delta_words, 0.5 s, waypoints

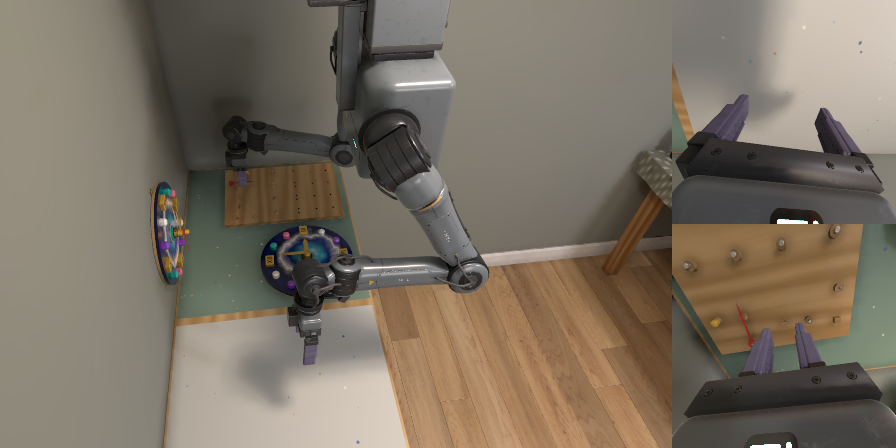R -299 1128 1329, 0 100 0, 15 0 -99, 33. L -47 1062 638, -6 98 -19, 22 -18 -96, 94. Base. Camera 1233, 2 71 70, 100 -3 0

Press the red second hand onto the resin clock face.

R left 60 down 36 away 70 tipaway 0 L right 0
